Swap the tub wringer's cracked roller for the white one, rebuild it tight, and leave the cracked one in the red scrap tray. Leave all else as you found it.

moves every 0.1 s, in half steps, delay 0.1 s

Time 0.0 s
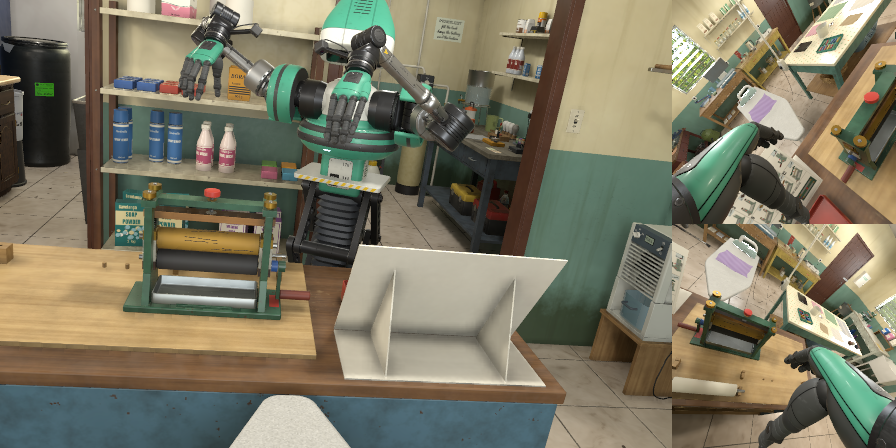C518 R422547626501600500473501404096t515488623i521606624m504606625r487607622l472604602e400514729 L507551557500600500527500596096t515512623i521394624m504394625r487393622l472396602e577547614

hold
R500492500 L500492500e493506500
R501478502e506470506 L501478502e480506499
R501460502e510448508 L501460502e469500501
R501452502e510438508 L501452502e468490502
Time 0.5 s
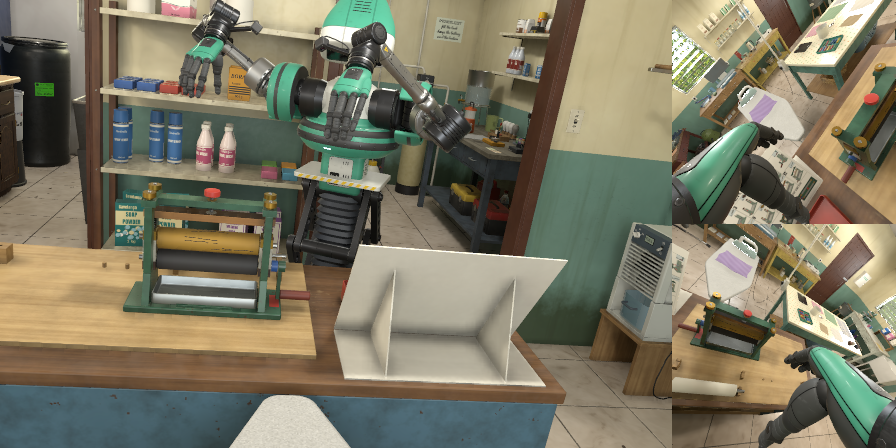C518 R422542626501600500473501404096t515488623i521606624m504606625r487607622l472604602e401509730 L507545557500600500527500596096t515512623i521394624m504394625r487393622l472396602e574548614

R500456500e505442504 L500456500e469488504
R500470500e504458502 L499470498e469496504
Re503478501 L499488498e473510503
Le484512501
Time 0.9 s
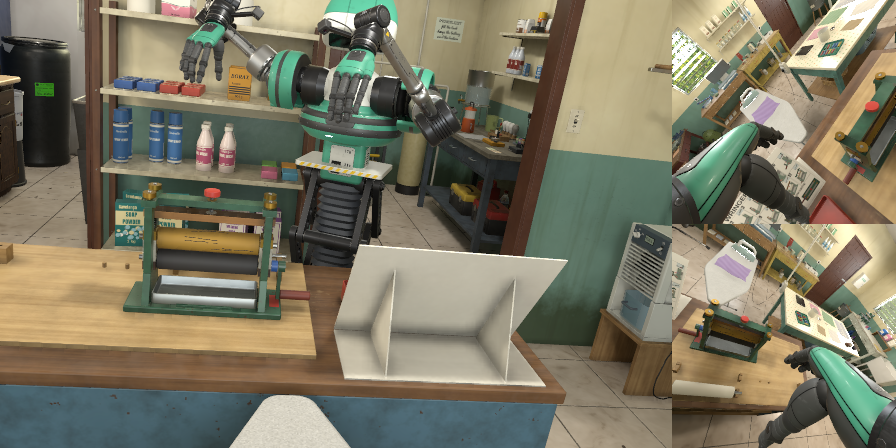C518 R422537626501600500473501404096t515488623i521606624m504606625r487607622l472604602e402500730 L507541557500600501527499596096t515512623i521394624m504394625r487393622l472396602e568547615

hold
hold
hold
hold
R500498500 B501497502
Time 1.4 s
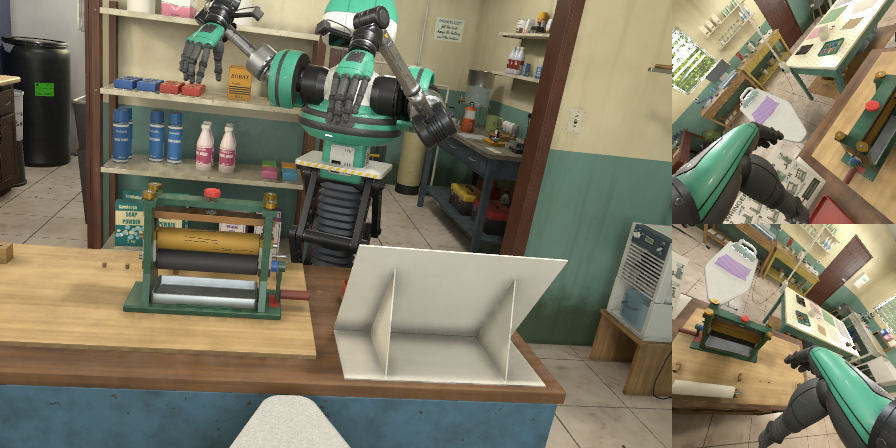C518 R422537626501600500473501404096t515488623i521606624m504606625r487607622l472604602e402501730 L507541557500600501527499596096t515512623i521394624m504394625r487393622l472396602e567547615

B502491506
B505481512
B507472518
B510462524
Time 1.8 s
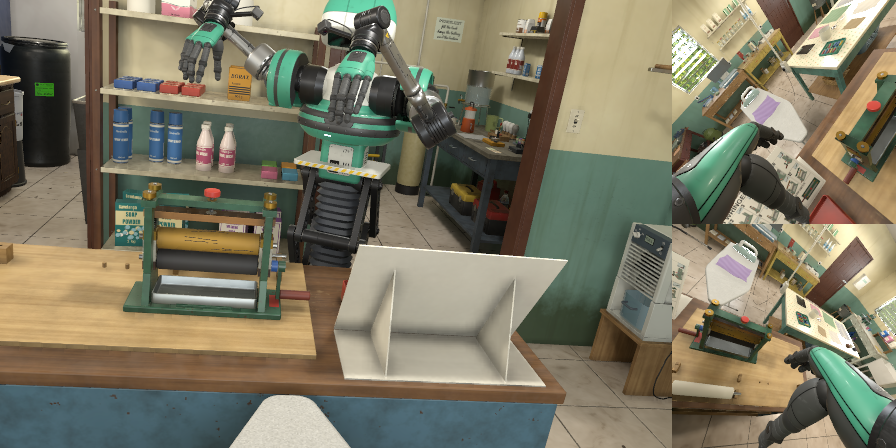C518 R420536624500600500475500403096t515488623i521606624m504606625r487607622l472604602e395500727 L507540557500600500524500597096t515512623i521394624m504394625r487393622l472396602e563547617

B512454529
B515447533
B517442537
B519438540
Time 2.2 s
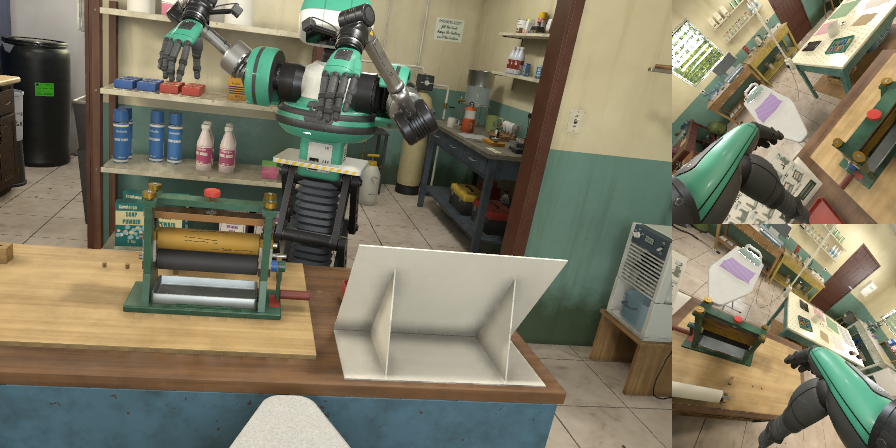C518 R406537617501600500483500401096t515488623i521606624m504606625r487607622l472604602e372500716 L498540556500600500517500599096t515512623i521394624m504394625r487393622l472396602e550547621

B519435543
B519433543
B519433543
B519435541
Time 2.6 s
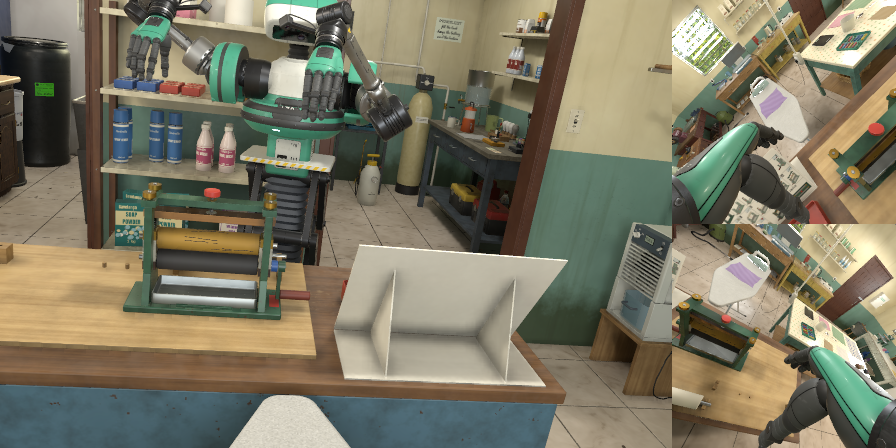C518 R391537603501600501495501400096t515488623i521606624m504606625r487607622l472604602e345500698 L489541554500600500505500600096t515512623i521394624m504394625r487393622l472396602e532547625

B518439540
B516443536
B514449532
B512457527
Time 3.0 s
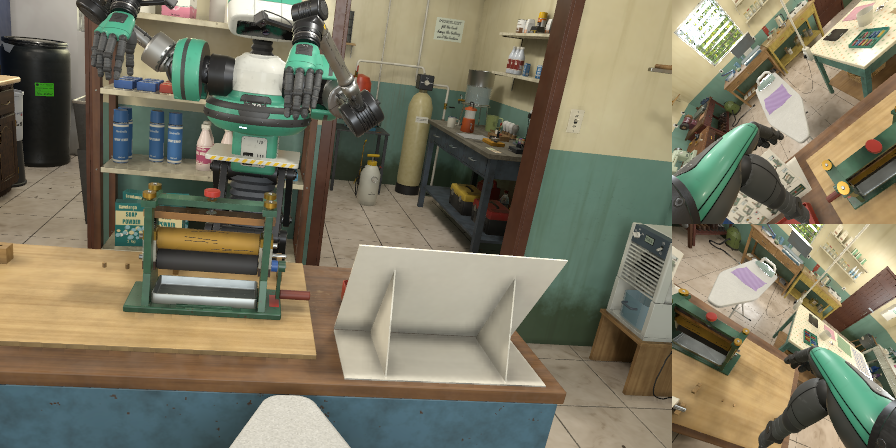C518 R375537588501600501506501400096t515488623i521606624m504606625r487607622l472604602e322500680 L478541551500600501493499600096t515512623i521394624m504394625r487393622l472396602e516547626

B510465523
B507474517
B504484510
hold
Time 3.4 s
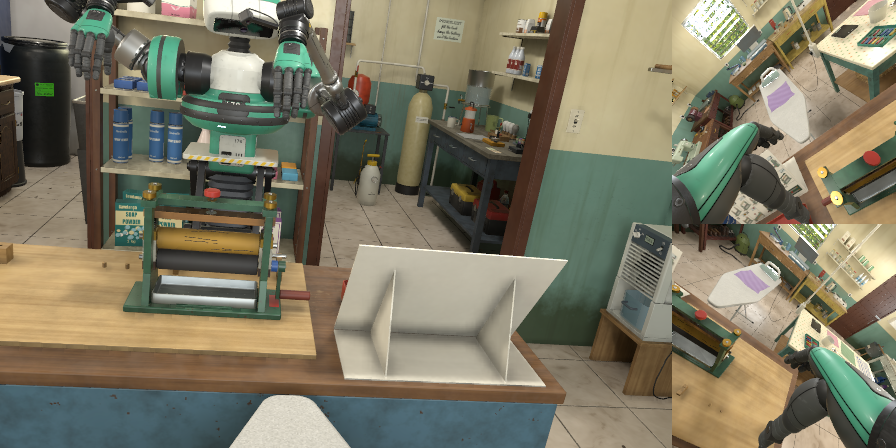C518 R370537581501600501511501401096t515488623i521606624m504606625r487607622l472604602e312500671 L475541549500600501488499599096t515512623i521394624m504394625r487393622l472396602e509547626

hold
hold
hold
hold
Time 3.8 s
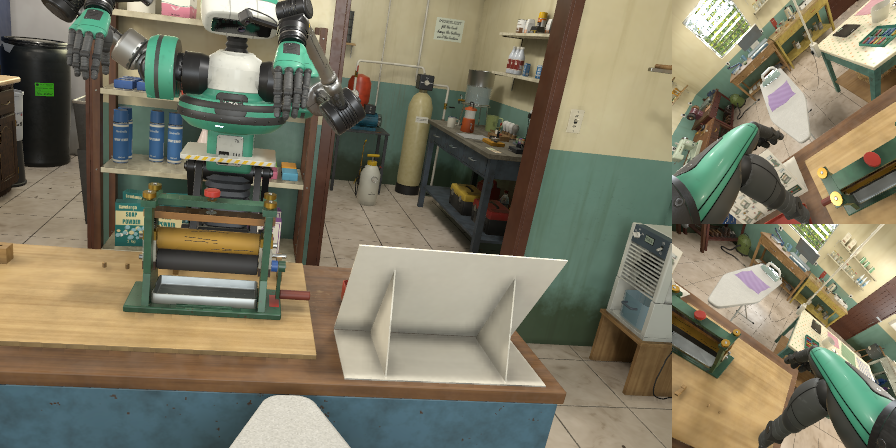C518 R371537582500600501511501401096t515488623i521606624m504606625r487607622l472604602e312500670 L476540550500600500488500599096t515512623i521394624m504394625r487393622l472396602e509547626

hold
hold
hold
hold
